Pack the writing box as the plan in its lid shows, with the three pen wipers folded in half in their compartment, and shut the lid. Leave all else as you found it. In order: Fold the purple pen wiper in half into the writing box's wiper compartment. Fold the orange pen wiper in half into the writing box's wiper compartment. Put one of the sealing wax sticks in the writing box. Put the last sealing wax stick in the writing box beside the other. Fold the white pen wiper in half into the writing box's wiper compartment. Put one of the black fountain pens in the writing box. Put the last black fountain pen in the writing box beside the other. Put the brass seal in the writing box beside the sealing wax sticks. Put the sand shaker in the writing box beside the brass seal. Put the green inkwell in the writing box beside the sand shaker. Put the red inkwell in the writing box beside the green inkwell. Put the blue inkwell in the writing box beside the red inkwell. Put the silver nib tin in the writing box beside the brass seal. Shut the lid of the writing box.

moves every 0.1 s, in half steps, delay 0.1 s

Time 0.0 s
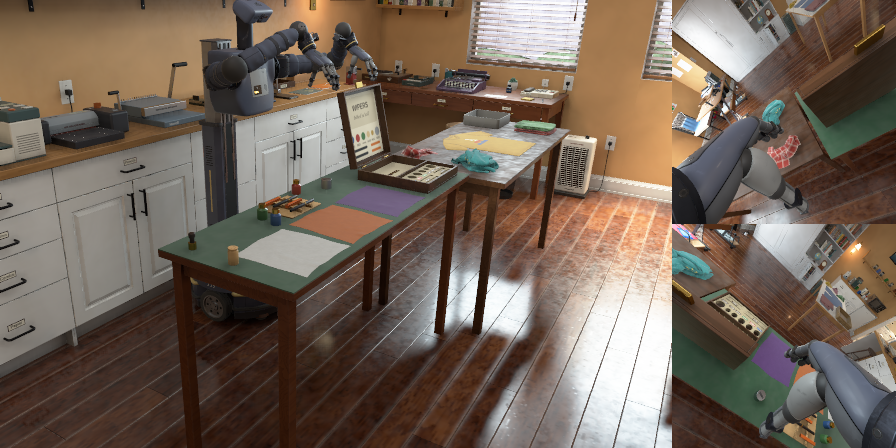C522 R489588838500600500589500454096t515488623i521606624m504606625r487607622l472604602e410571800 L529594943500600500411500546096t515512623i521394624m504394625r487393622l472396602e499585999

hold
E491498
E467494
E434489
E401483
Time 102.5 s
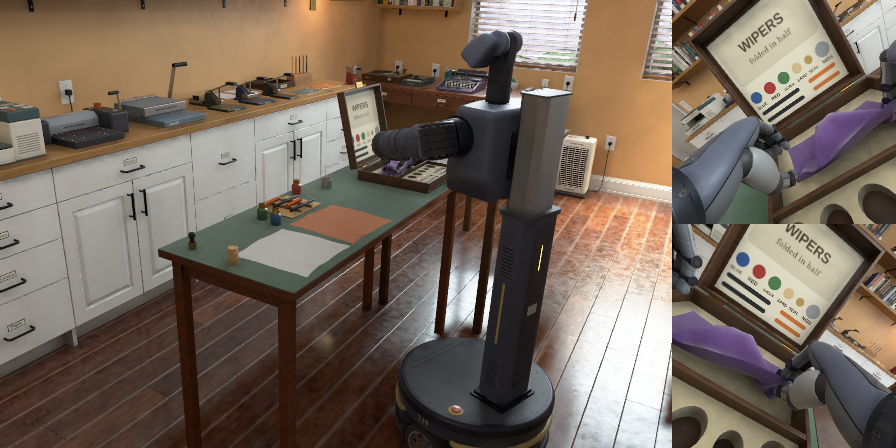C522 R584670875463592511420462546000t515537625i524549625m505548626r490543556l478542551e684622813 L561661831477594525579533448034t515478625i521428625m504428626r487428622l473426609e543621740

R497438495497500495500 L494448482497500495500t500503500i500497500m500497500r500497500l500497500
R495432491497500495500 L492444478497500495500t500503500i500497500m500497500r500497500l500497500e471460497
R496430489496500492500 L493446477497500495500t500504500i500497500m500497500r500497500l500497500e468444498
R494432488496498492500 L493452474497500495500i500497500r500497500l500497500e468444495
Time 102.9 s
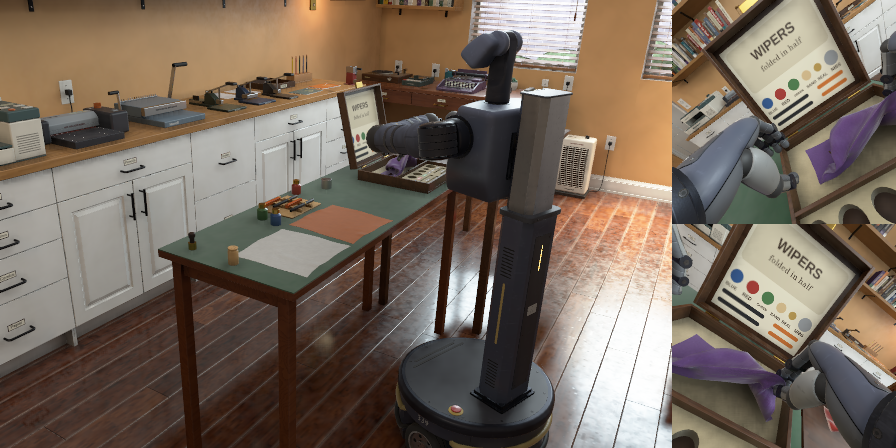C522 R583656874467594509418467546000t515537625i524549625m505548626r490543556l478542551e685615815 L559650827481595523580529448041t515481625i521425625m504425626r487424622l473422609e537613740

R494430488495498493500e497464507 L493458471495500493500t500503500i500497500m500497500r500497500l500497500e470462489
R493430484495500493500 L488462470495500493500t500503500i500497500m500497500r500497500l500497500e468468485
R492426481496500492500 L486464466495500493500t500503500m500497500r500497500l500497500e467460484
R490422477496500492500 L486466463497500495500t500503500i500497500m500497500r500497500l500497500e465452482
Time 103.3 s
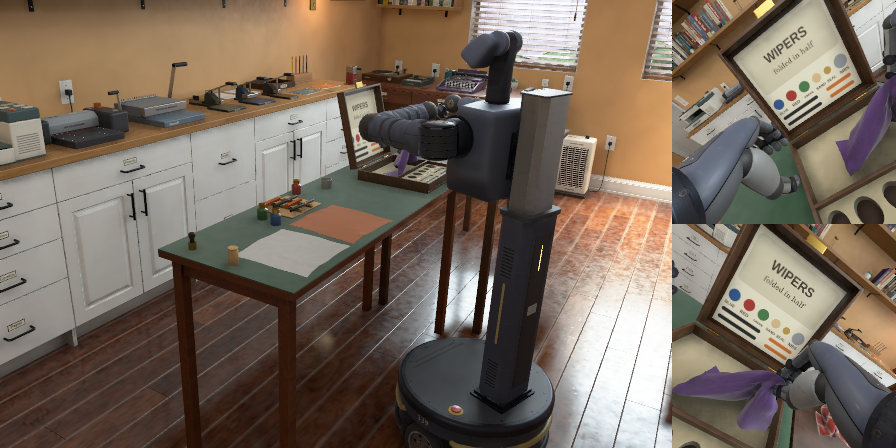C522 R582641870472596506416473547000t515537625i524549625m505548626r490543556l478542551e684607816 L558642820485597520581524447048t515485625i521421625m504421626r487421622l472419609e531604737

R490420474496500492500 L484466459497500495500t500503500
R491420470495500491500e485462506 L484466456497500495500t500503500i500497500m500497500r500497500l500498500
R488422467493500492500e486460504 L482470455497502495500r500498500l500498500
R488428464495500493500e485464503 L479476452497502495500t500503500i500498500m500498500r500498500l500498500
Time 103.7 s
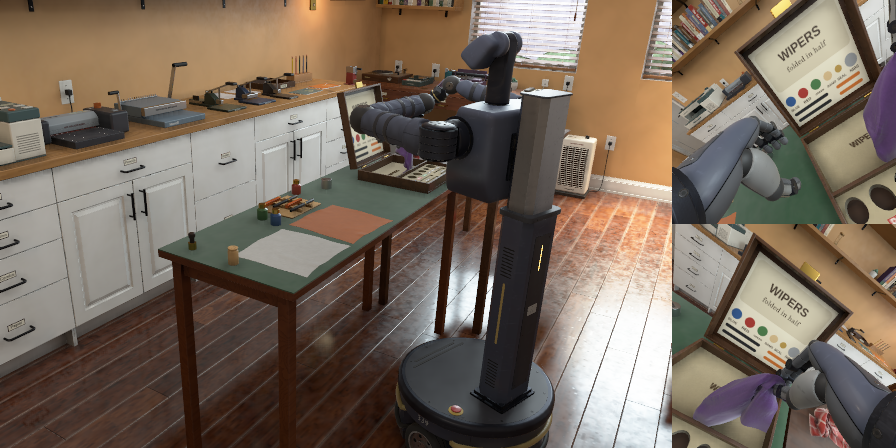C522 R580624864477597502415479548000t515537625i524549625m505548626r490543556l478542551e681600817 L554635811489598518582520446055t514488625i521418625m504418626r487417622l472415609e523598731

R487440462496500492500e485470503 L479480452497502495500
R486448463496500492500 L479480452497500495500i500498500m500498500r500498500l500498500e462484464
R484462462495500493500 L478486451497500495500l500499500e463476463
R484474459497498495500 L475492452498502496500t501501500l500499500e461468456
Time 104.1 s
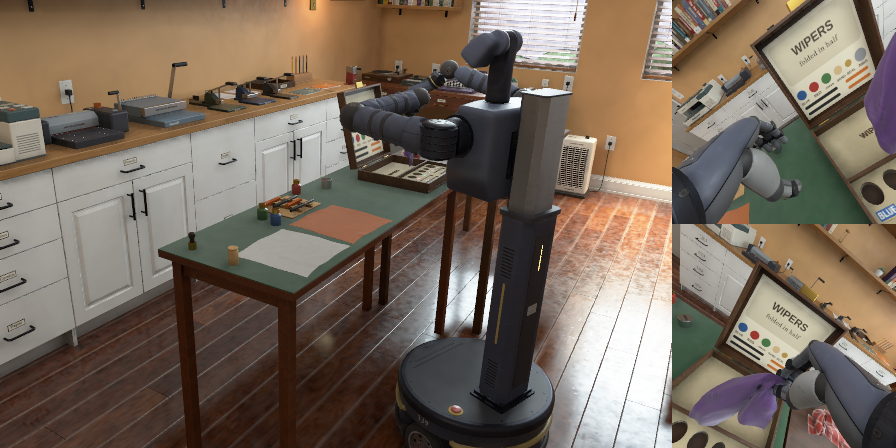C522 R577614856483598499414485549000t515537625i524549625m505548626r490543556l478542551e678595818 L550631801493598517582515445059t514490625i521416625m504416626r487415622l472413609e515595724

R485484457498498496500 L475496452498502496500i500499500r500499500e462476454
R485496457497500495500e492492501 L476500450497502495500t500502500i500499500m500499500r500499500l500499500
R484498456e492486501 L476498453i500499500
R481498454498500496500 L475500452498502496500i500499500m500498500r500499500l501499500
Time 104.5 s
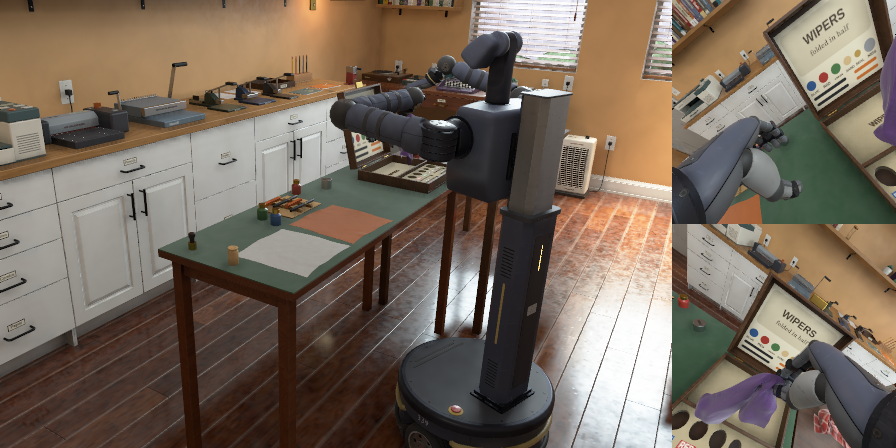C522 R574611847486599498413489549000t515537625i524549625m505548626r490543556l478542551e676592818 L545630790496599516582512443061t515492625i521415625m504415626r487414622l472412609e507592714

R480498451498500496500 L475502449498502496500i500499500
R479496450498500496500 L472500449498504496500t500501500i500498500r500498500l500499500
R477498448498500496500 L470500448498504496500
R477498446497500495500 L470500448498504496500t500502500m500499500
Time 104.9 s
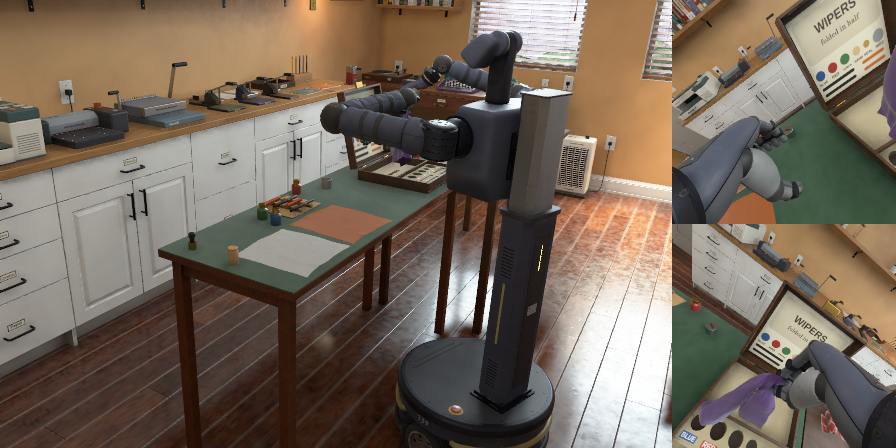C522 R570611836489599497413492549000t515537625i524549625m505548626r490543556l478542551e673591819 L539631779499599515580510441064t515492625i521413625m504414626r487413622l472411609e500594703

R475498444 L471502446498504496500
R475498442497498497500 L471502446498504496500i500499500r500499500l500499500
R475498442497500497500 L470502445498504496500
R475498439498500496500e470480499 L470502445498504496500m500499500
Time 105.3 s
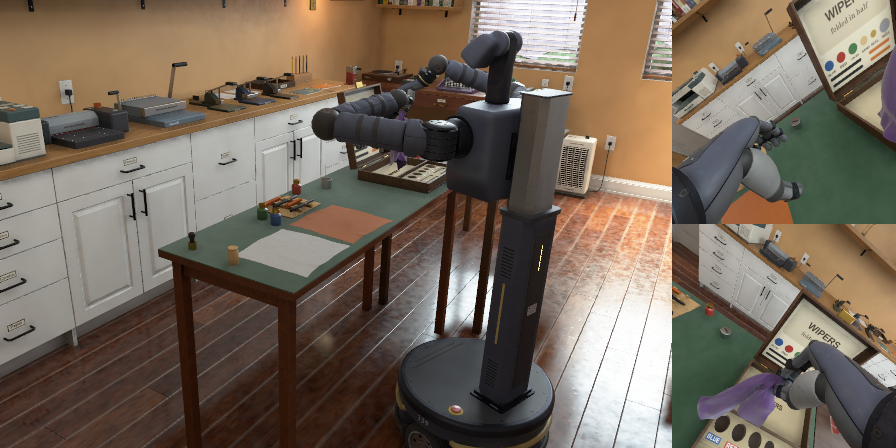C522 R565611824491599494413495549000t515537625i524549625m505548626r490543556l478542551e667589819 L533631768503599514579507439066t515494625i521412625m504413626r487412622l472411609e495596689

R472500436498500496500 L470504442498504496500
R471498433 L467504442500504497500t500501500i500499500r500499500l500498499e486500415
R470498432497500497500 L467504442500506497500
R470498432 L468504441498506496500m500499500
